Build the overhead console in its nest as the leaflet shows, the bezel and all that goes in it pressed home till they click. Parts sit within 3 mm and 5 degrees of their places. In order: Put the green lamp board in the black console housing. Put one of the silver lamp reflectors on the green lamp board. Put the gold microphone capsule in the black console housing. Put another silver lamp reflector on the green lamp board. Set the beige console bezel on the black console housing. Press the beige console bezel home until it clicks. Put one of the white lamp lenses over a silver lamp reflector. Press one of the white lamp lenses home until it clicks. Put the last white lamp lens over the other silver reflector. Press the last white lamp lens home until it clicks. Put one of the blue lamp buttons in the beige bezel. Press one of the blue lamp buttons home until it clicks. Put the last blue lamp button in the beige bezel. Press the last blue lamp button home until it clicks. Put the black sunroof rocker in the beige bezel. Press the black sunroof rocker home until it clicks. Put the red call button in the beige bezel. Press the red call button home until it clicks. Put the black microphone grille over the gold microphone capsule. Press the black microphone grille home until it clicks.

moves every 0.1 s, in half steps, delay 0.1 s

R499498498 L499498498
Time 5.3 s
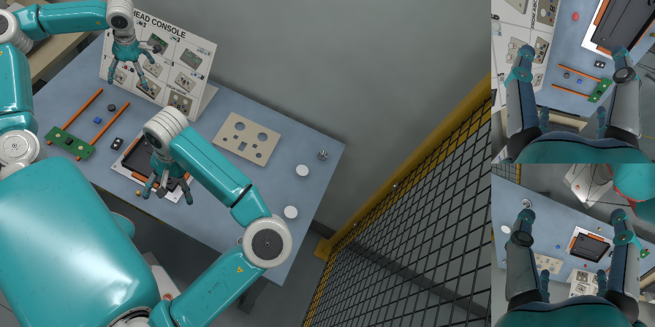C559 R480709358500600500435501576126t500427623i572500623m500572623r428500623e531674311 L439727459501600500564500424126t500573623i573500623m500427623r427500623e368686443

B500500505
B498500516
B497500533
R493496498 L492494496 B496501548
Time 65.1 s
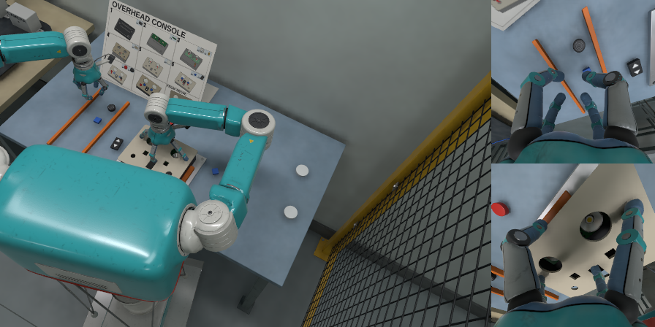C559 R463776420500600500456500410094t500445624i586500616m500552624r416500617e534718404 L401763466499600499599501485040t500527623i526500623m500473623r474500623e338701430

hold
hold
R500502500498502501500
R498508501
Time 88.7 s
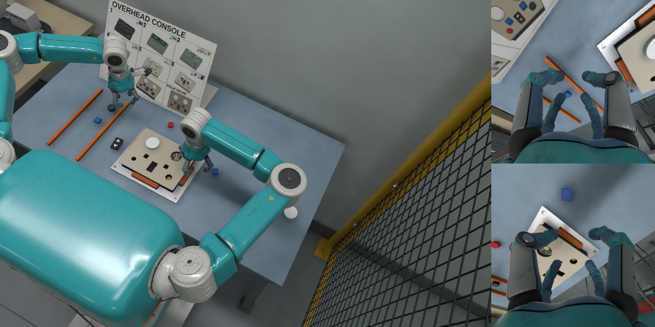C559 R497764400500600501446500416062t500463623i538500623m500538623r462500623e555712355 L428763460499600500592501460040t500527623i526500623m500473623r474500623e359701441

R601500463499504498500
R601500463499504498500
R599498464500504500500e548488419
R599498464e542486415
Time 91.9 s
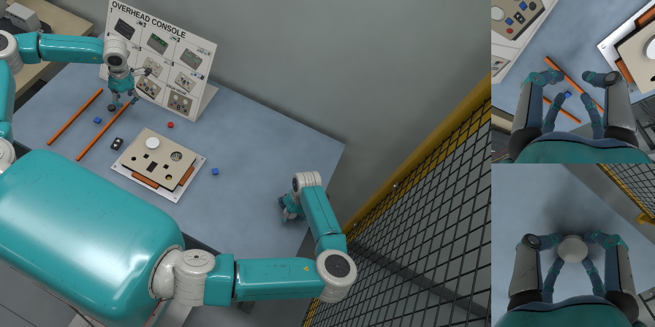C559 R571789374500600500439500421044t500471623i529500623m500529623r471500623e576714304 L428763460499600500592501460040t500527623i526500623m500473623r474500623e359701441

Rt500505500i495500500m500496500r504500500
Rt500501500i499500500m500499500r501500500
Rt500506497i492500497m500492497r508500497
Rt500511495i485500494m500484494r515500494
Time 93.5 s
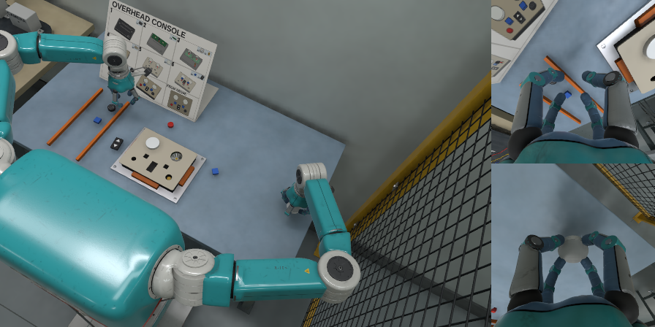C559 R571776374500600500439500421039t500474623i526500622m500526622r474500622e576709303 L428763460499600500592501460040t500527623i526500623m500473623r474500623e359701441

hold
R491472502
R476450509
R448448521
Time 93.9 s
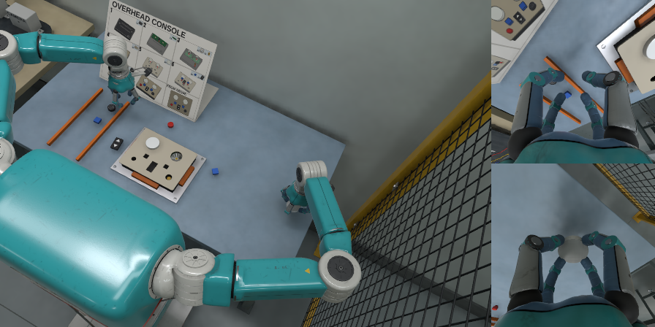C559 R569771375500600500438501421039t500474623i526500622m500526622r474500622e576707303 L428763460499600500592501460040t500527623i526500623m500473623r474500623e359701441

R419460534e496492547
R404476540
R400490541
R398496543
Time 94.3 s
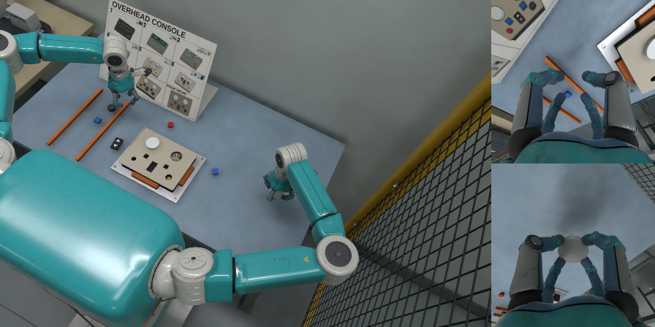C559 R550766384501600500439501421039t500474623i526500622m500526622r474500622e574708315 L428763460499600500592501460040t500527623i526500623m500473623r474500623e359701441

R400498541
R397498541500500503500
R400496541e468508585
R400496541
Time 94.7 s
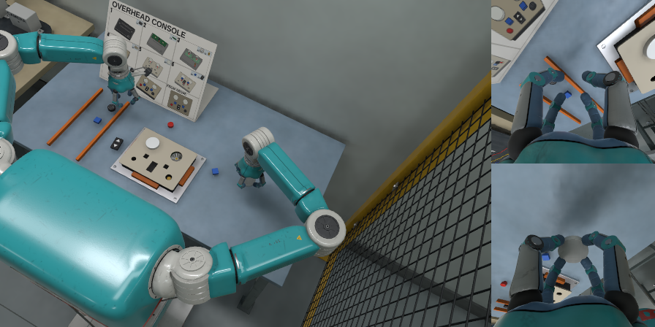C559 R528766393500600500438500421039t500474623i526500622m500526622r474500622e569711333 L428763460499600500592501460040t500527623i526500623m500473623r474500623e359701441

R400498541
R398498543
R400498541
R400498541
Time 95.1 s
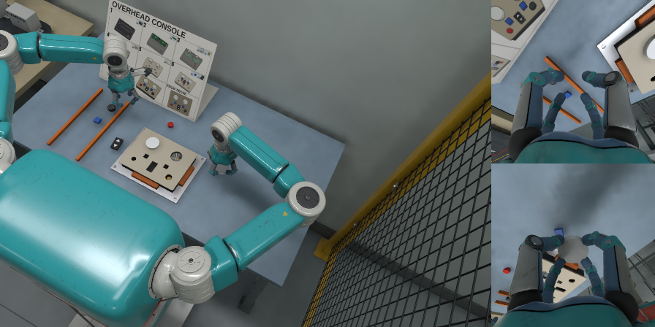C559 R506766403500600500438500421039t500474623i526500622m500526622r474500622e558713352 L428763460499600500592501460040t500527623i526500623m500473623r474500623e359701441

R400496541
R400498541
R402504540
R415516535
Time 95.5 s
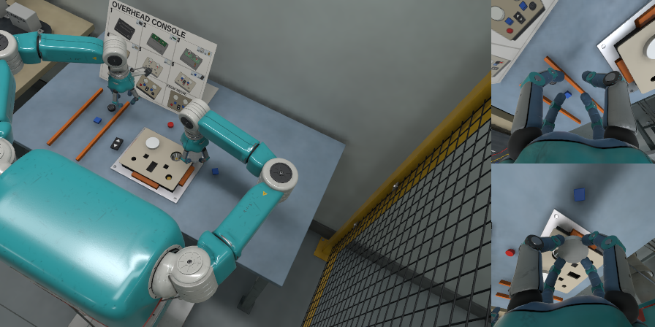C559 R484767412500600500439500421039t500474623i526500622m500526622r474500622e541714367 L428763460499600500592501460040t500527623i526500623m500473623r474500623e359701441

R432528526e439510536
R458534515
R479534506
R493522501
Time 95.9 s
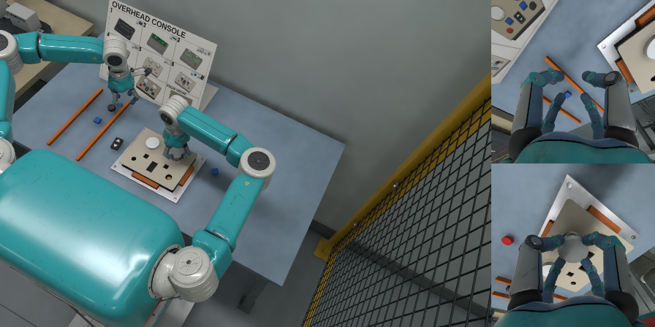C559 R474774416500600500439500421039t500474623i526500622m500526622r474500622e532717372 L428763460499600500592501460040t500527623i526500623m500473623r474500623e359701441

hold
hold
hold
hold
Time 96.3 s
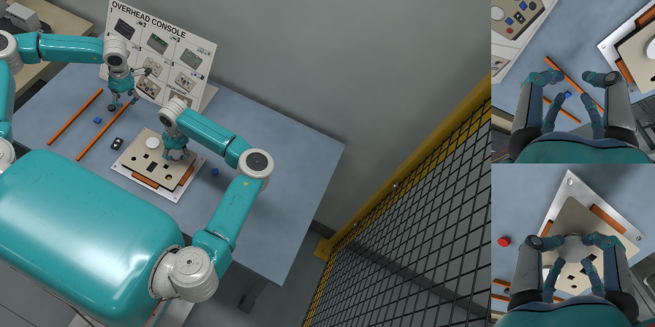C559 R474775416500600500439500421039t500474623i526500622m500526622r474500622e532718372 L428763460499600500592501460040t500527623i526500623m500473623r474500623e359701441

R499506498
R497514500500502497500
R499514498
R499510498500500500500
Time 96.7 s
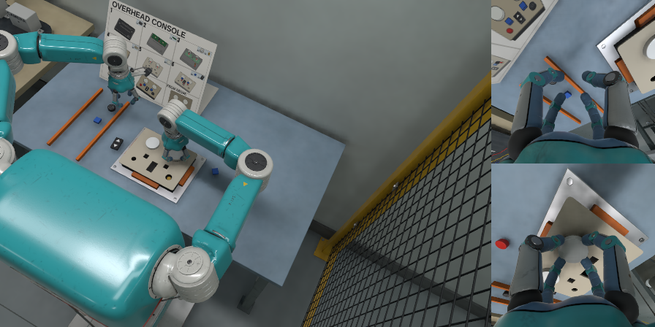C559 R474778416501600500438501422039t500474623i526500622m500526622r474500622e531719372 L428763460499600500592501460040t500527623i526500623m500473623r474500623e359701441

R499506498
R499506498
hold
hold
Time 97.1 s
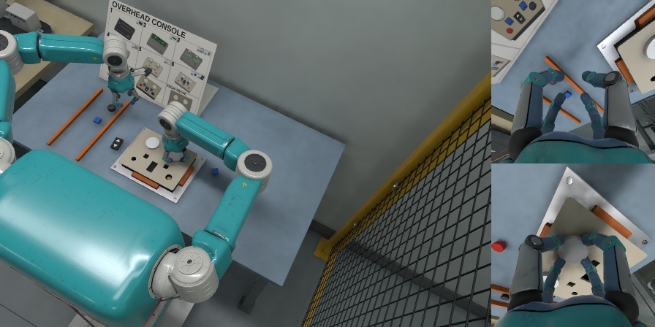C559 R474779416500600500438500421039t500474623i526500622m500526622r474500622e531720372 L428763460499600500592501460040t500527623i526500623m500473623r474500623e359701441

Rt500510496i486500495m500486495r514500495
Rt500503499i495500499m500495499r505500499
Rt500499500i501500500m500501500r499500500
Rt500498500i502500500m500502500r498500500
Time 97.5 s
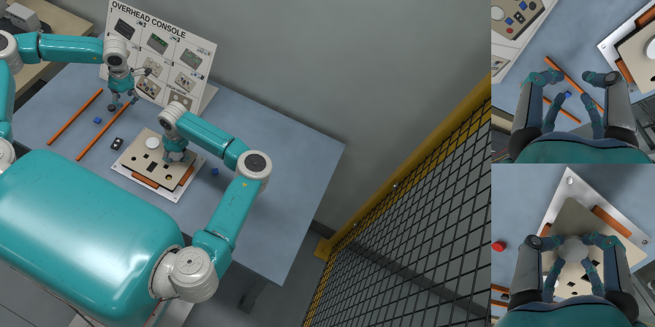C559 R474779416500600500438500421041t500473623i527500623m500527623r473500623e531720372 L428763460499600500592501460040t500527623i526500623m500473623r474500623e359701441

Rt500497500i503500500m500503500r497500500
Rt500496500i503500500m500503500r497500500
Rt500497500i503500500m500503500r497500500
Ri503500500r499500500
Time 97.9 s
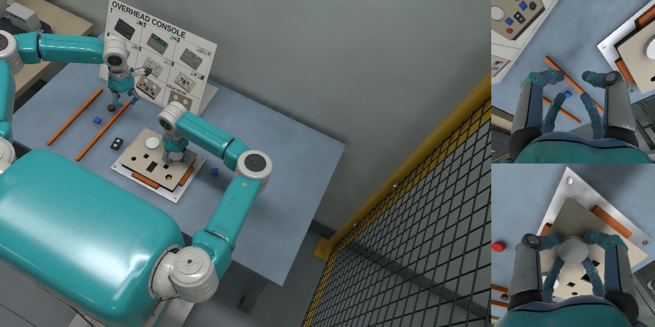C559 R474779417500600500438500421048t500469623i530500623m500530623r470500623e531720372 L428763460499600500592501460040t500527623i526500623m500473623r474500623e359701441

hold
Ri502500500m500502500
hold
Ri501500500m500502500
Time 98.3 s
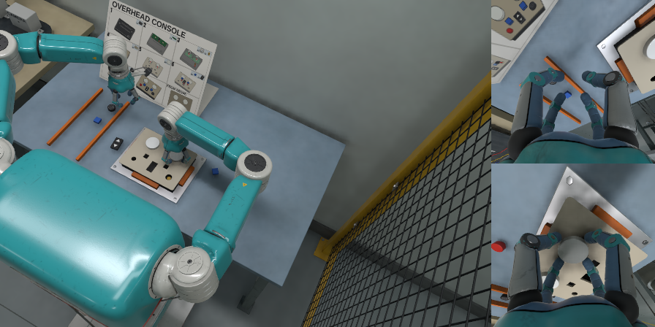C559 R474779416500600500438500421050t500469623i532500623m500532622r469500623e531720372 L428763460499600500592501460040t500527623i526500623m500473623r474500623e359701441

Ri499500500m500501500
R499496498i499500500m500499500
R499482498m500499500
R499470498t500504501i497500501m500497501r503500501
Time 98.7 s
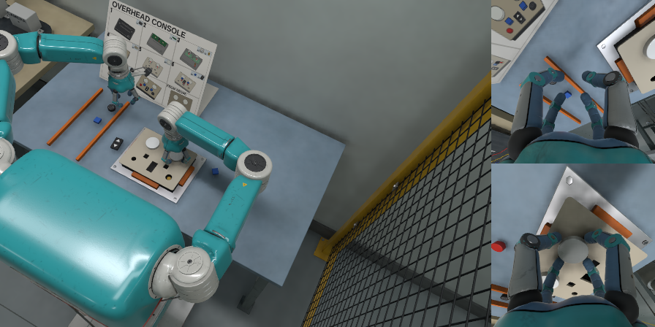C559 R474778416500600500438500421050t500469623i531500623m500532622r469500623e531720372 L428763460499600500592501460040t500527623i526500623m500473623r474500623e359701441

R500476497t500511501i490500501m500489501r510500501
Rt500503499i497500499m500497499r503500499
Rt500508497i488500496m500488496r512500496
Rt500504500i495500500m500495500r504500500
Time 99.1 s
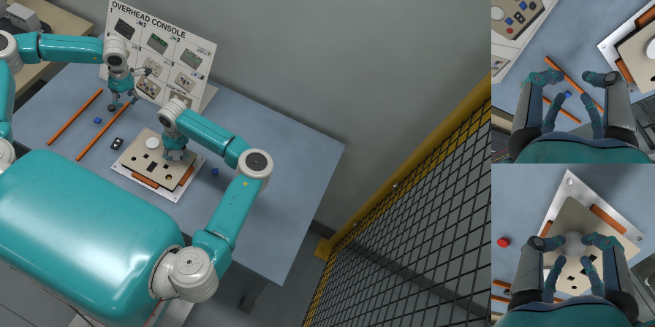C559 R474776416500600500438500421035t500476622i524500622m500524622r476500622e531718372 L428763460499600500592501460040t500527623i526500623m500473623r474500623e359701441

Rt500506499i494500499m500494499r507500499
Rt500508497i490500496m500490496r510500496
Rt500501500i500500501m500500501r500500501
Rt500503499i495500499m500496499r504500499
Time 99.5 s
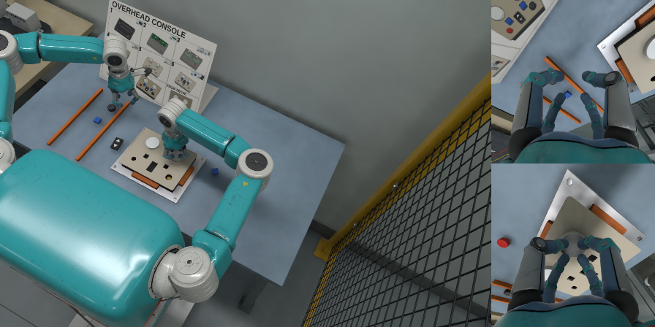C559 R474776416500600500438500421019t500484621i515500620m500516620r485500620e531718372 L428763460499600500592501460040t500527623i526500623m500473623r474500623e359701441

Rt500496502i505500503m500505503r494500503
hold
hold
R499504498t500498501
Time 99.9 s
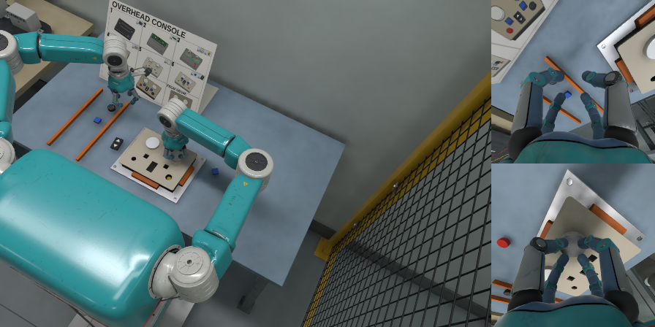C559 R474776416500600500438500421026t500480623i519500623m500520623r480500623e531718372 L428763460499600500592501460040t500527623i526500623m500473623r474500623e359701441

R499510498
R499516498
R500520497
R500520497
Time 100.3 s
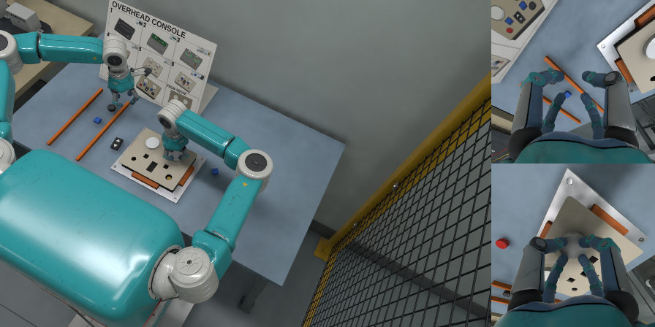C559 R474777416500600501438501421028t500480623i520500622m500520622r480500623e531719372 L428763459499600500592501460040t500527623i526500623m500473623r474500623e359701441

Ri501500501
Rm500501501
Rr499500501
R500516497t500494500i507500501m500506501r494500501
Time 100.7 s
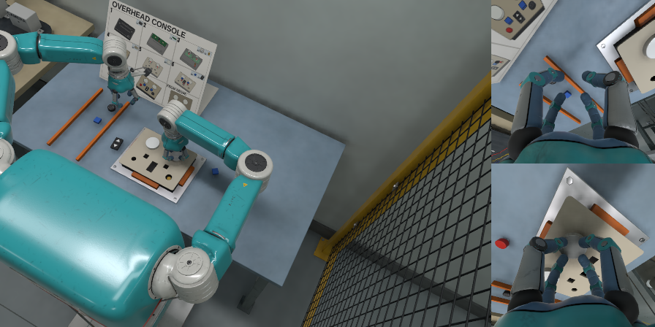C559 R473777416500600501438501421028t500480623i520500622m500520622r480500623e531719372 L428763459499600500592501460040t500527623i526500623m500473623r474500623e359701441

R500500497t500492500i509500501m500508501r492500501
R502480499t500491501i510500502m500510502r490500501
R506462498500510500500t500497501r491500502
R513454494500520500500t500501500i501500500m500502500r497500500
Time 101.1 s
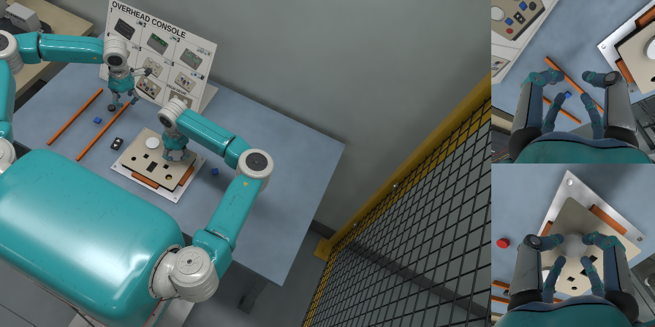C559 R474773416500600500436500423044t500471623i529500624m500529624r471500623e532718372 L428763460499600500592501460040t500527623i526500623m500473623r474500623e359701441

R532458489500526500500m500498500r501500500
R553464486500530500500i498500499m500498499r503500499
R564476484500532500500
R567486482500532500500m500499500
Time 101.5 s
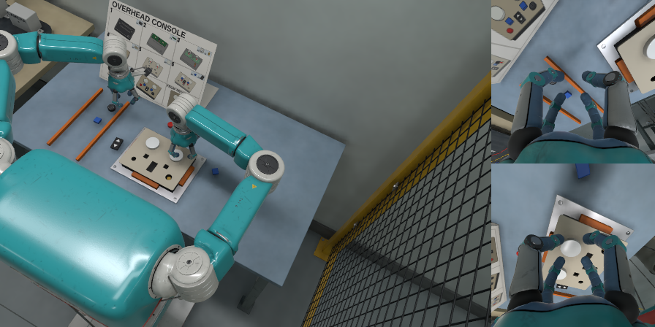C559 R484767414500600500421500439041t500473623i528500623m500527623r473500623e540714367 L428763460499600500592501460040t500527623i526500623m500473623r474500623e359701441

R569494481500532500500i499500500e553496460
R569502481500532500500e550496460
R566514483500532500500
R562528484500532500500
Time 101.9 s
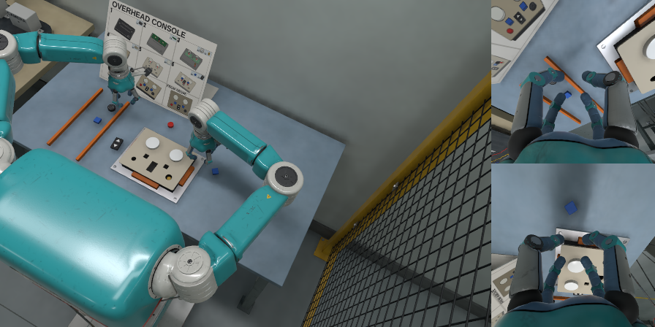C559 R499768410500600500408500460040t500473623i527500623m500527623r473500623e551714359 L428764460499600499592501460040t500527623i526500623m500473623r474500623e359701441

R547534488500532500500
R531540491500532500500
R515538496500528500500
R504528499500520500500
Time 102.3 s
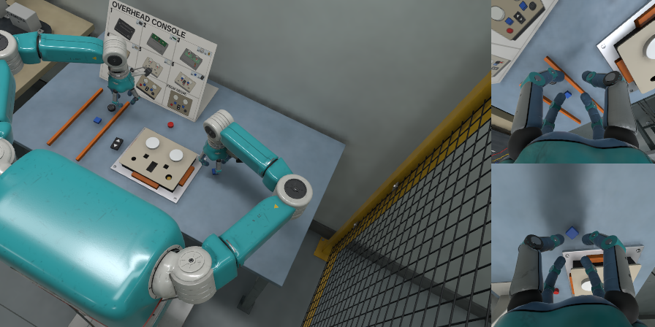C559 R507776409500600500402500482040t500473623i527500623m500527623r473500623e555719354 L428763460499600500592501460040t500527623i526500623m500473623r474500623e359701441

R500514497500510500500
hold
hold
hold
R498518501499490498500t500505500i495500500m500495499r504500500
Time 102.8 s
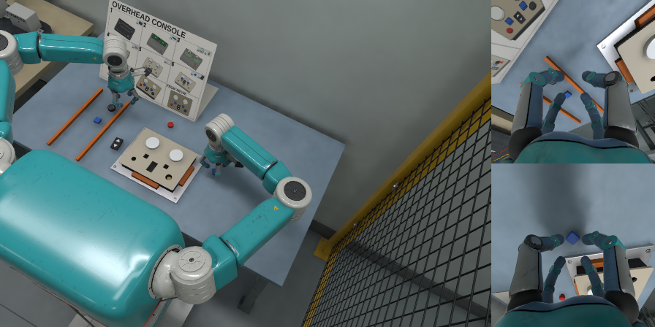C559 R507778408500600500401500487040t500473623i527500623m500527623r473500623e555720354 L428763460499600500592501460040t500527623i526500623m500473623r474500623e359701441

R498538501499480498500
R497542500500484500500m500496500r504500500
R499534498t500503499i495500499m500494499r505500499
R499522498t500501500i499500500m500499500r502500500
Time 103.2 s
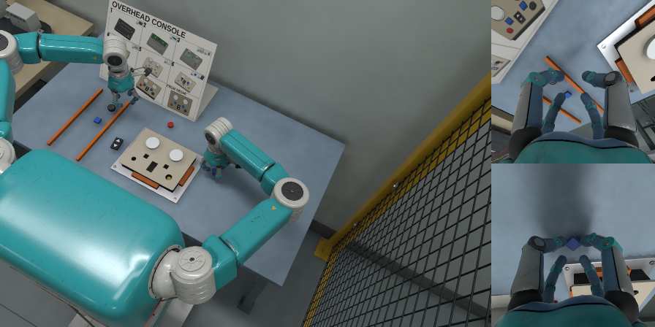C559 R507786409500600500403500477031t500478623i522500623m500523623r477500623e554725354 L428763460499600500592501460040t500527623i526500623m500473623r474500623e359701441

R499512498
hold
hold
Rt500504500i496500500m500497500r503500500
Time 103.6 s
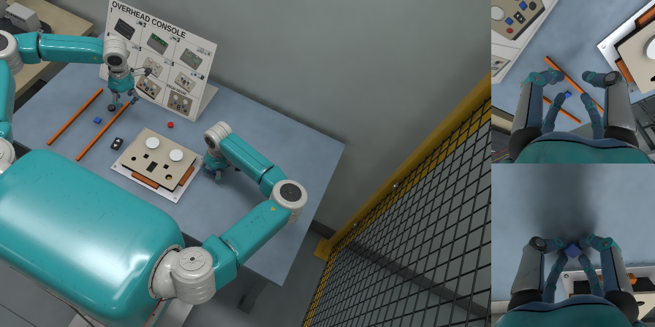C559 R507789409500600500403500477029t500479623i521500623m500522623r478500623e554726354 L428763460499600500592501460040t500527623i526500623m500473623r474500623e359701441

Rm500496500r504500500
Rt500505500i495500500m500496500r504500500
Rt500504500i495500500m500496500r504500500
Rt500504500i495500500m500496500r504500500
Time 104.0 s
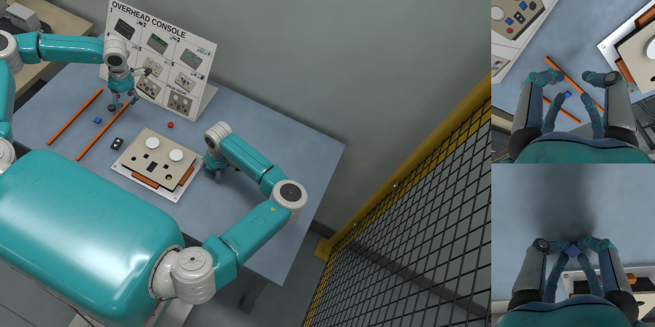C559 R507789409500600500403500477020t500484623i517500623m500518623r482500623e554726354 L428763460499600500592501460040t500527623i526500623m500473623r474500623e359701441

Rt500505500i495500500m500495500r504500500
Rt500501499i498500499m500499499r501500499
Rt500505497i491500495m500491496r508500496
Rt500510494i484500491m500484491r515500492
Rt500513493i480500489m500480489r519500490
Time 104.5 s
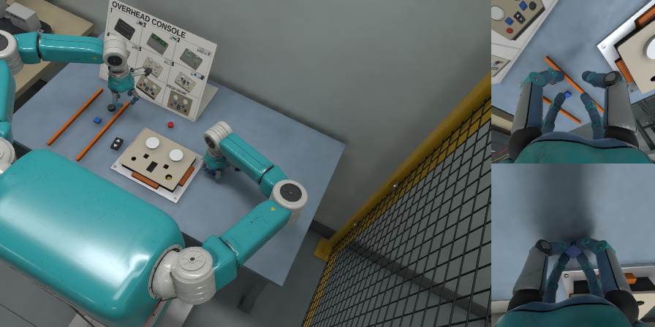C559 R507789409500600500403500477017t500486623i515500623m500516623r484500623e554726354 L428763460499600500592501460040t500527623i526500623m500473623r474500623e359701441

Ri481500489
Rm500482490r518500490
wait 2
R499484498
R499466498
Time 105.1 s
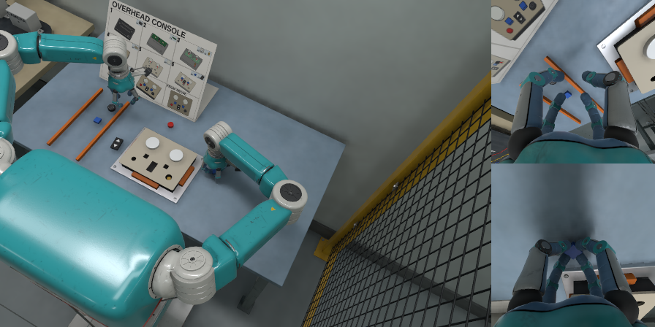C559 R507789409500600500403500477016t500486622i514500623m500515622r485500622e554725354 L428763460499600500592501460040t500527623i526500623m500473623r474500623e359701441

R500442497
R499430498
R499452498
R499482498
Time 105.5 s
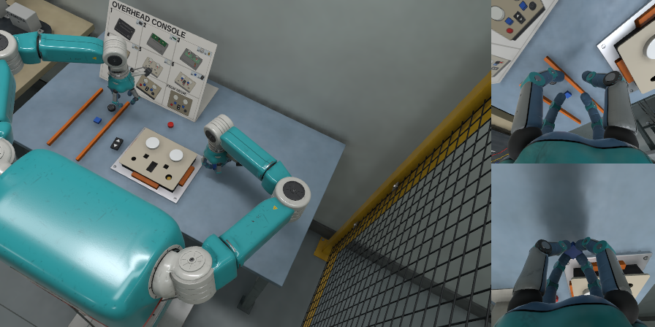C559 R507777409500600500403500477016t500486622i514500623m500515622r485500622e555719354 L428763460499600500592501460040t500527623i526500623m500473623r474500623e359701441

hold
hold
R490474497500510500500
R479454496500520500500e493472511
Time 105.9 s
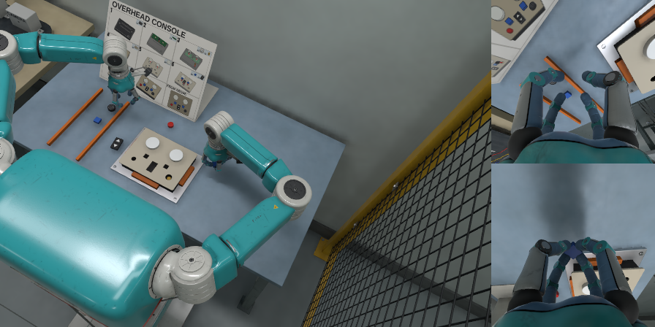C559 R507776409500600500402500478016t500486622i514500623m500515622r485500622e555718355 L428763460499600500592501460040t500527623i526500623m500473623r474500623e359701441

R451450493500528500500
R424460491500532500500
R407474492500534500500
R404488492500536500500
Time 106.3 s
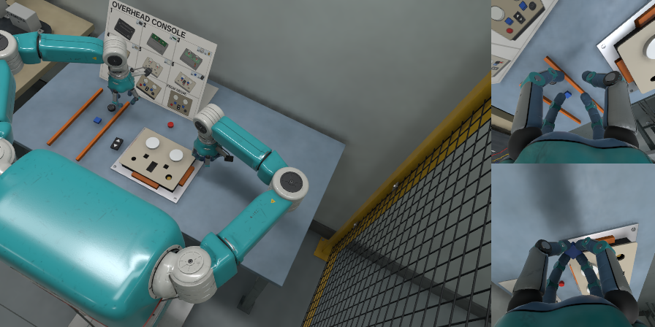C559 R495767408500600500400500500016t500486622i514500623m500515622r485500622e548714361 L428763460499600500592501460040t500527623i526500623m500473623r474500623e359701441

R401498492500536500500
R404506492500534500500
R417520492500534500500
R435530493501534502500
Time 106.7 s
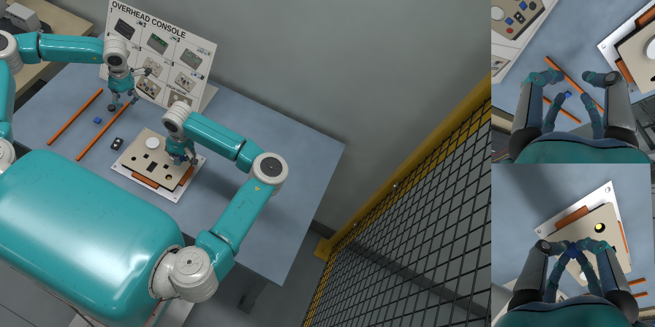C559 R474767406501600500403501526016t500486622i514500623m500515622r485500622e535716371 L428763460499600500592501460040t500527623i526500623m500473623r474500623e359701441

R462534494501530502500
R482532497500522500500
R493520498498512501500
hold
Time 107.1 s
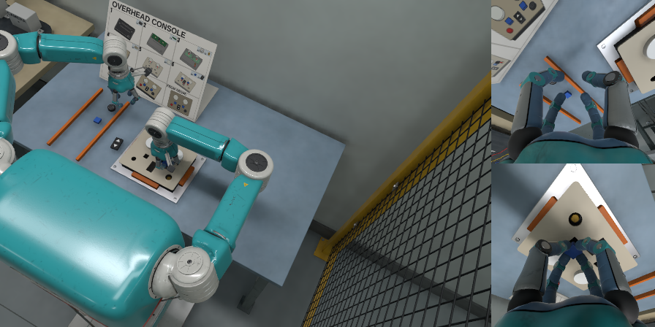C559 R466775405500600500410501544016t500486622i514500623m500515622r485500622e531721372 L428763460499600500592501460040t500527623i526500623m500473623r474500623e359701441

hold
hold
R499504498502500499500
R497510500
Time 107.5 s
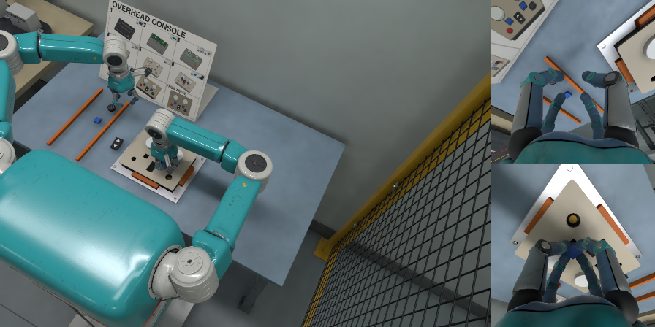C559 R466775406500600500411500545016t500486622i514500623m500515622r485500622e531721372 L428763460499600500592501460040t500527623i526500623m500473623r474500623e359701441

R497512500502500499500
R499510498
R500508497
R500506497
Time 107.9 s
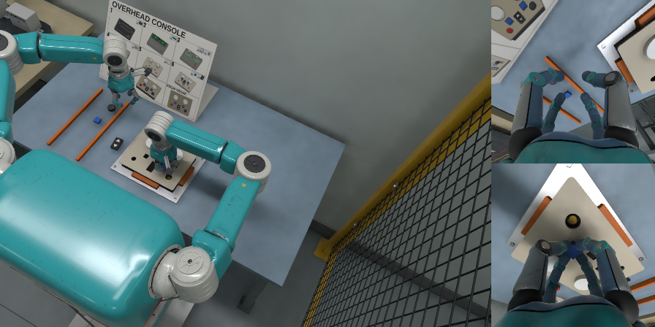C559 R466778406501600500411500545016t500486622i514500623m500515622r485500622e530722372 L428763460499600500592501460040t500527623i526500623m500473623r474500623e359701441

hold
R499500498
hold
hold
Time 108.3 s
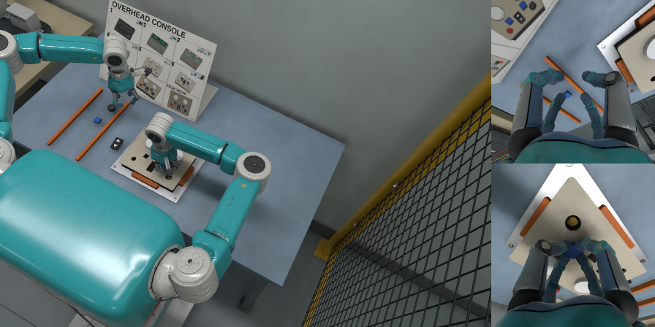C559 R466779406501600500411500545016t500486622i514500623m500515622r485500622e530723372 L428763460499600500592501460040t500527623i526500623m500473623r474500623e359701441

Rt500509495i486500493m500486493r514500493
Rt500503499i495500498m500495498r505500498
Rt500499500i501500500m500501500r499500500
Rt500498500i502500500m500502500r498500500
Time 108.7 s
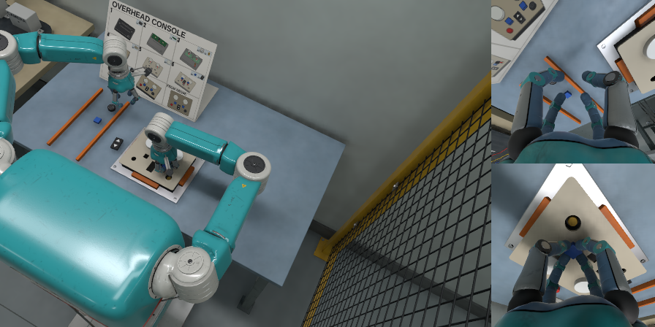C559 R466779406501600500411500545017t500486623i515500623m500516623r484500623e530723372 L428763460499600500592501460040t500527623i526500623m500473623r474500623e359701441

Rt500497500i503500500m500503500r497500500
Rt500497500i503500500m500503500r497500500
hold
Rt500498500i503500500
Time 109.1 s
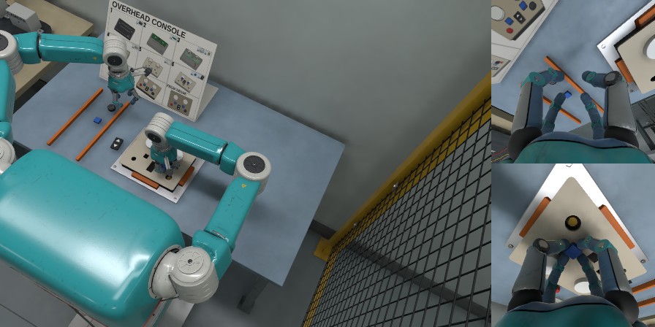C559 R466779406501600500411500545024t500482623i518500623m500519623r481500623e530723372 L428763460499600500592501460040t500527623i526500623m500473623r474500623e359701441

Rt500498500
hold
hold
hold
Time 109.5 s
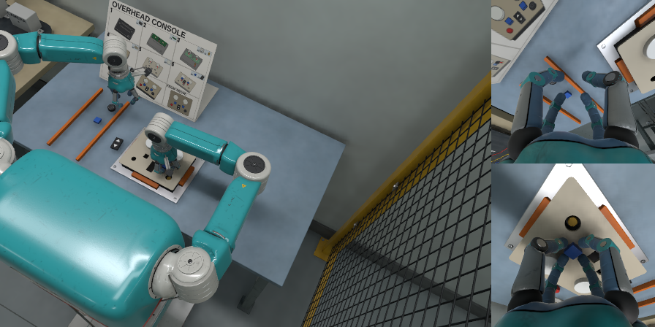C559 R466779406501600500411500545027t500480623i520500623m500520623r481500623e530723372 L428763460499600500592501460040t500527623i526500623m500473623r474500623e359701441

R500482500
R500470500498500501500t500504500i496500500m500496500r503500500
R500476497t500511500i489500500m500489500r510500500
Rt500503499i494500498m500495498r505500498
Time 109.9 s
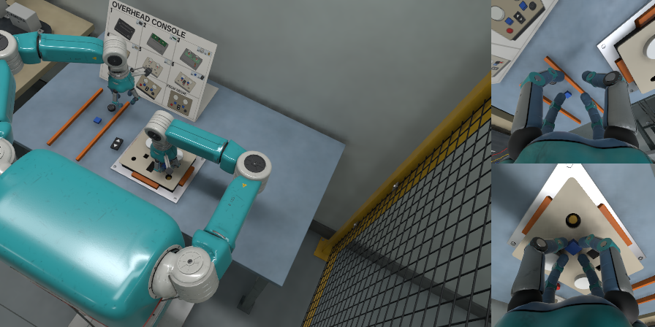C559 R466776406500600500411500545023t500482623i519500623m500518623r482500623e531721372 L428763460499600500592501460040t500527623i526500623m500473623r474500623e359701441

R499496498t500502500i497500500m500498500r502500500
Rt500504500i496500500m500496500r504500500
Rt500504501i497500501m500497501r502500501
Rt500504500i496500500m500496500r504500500
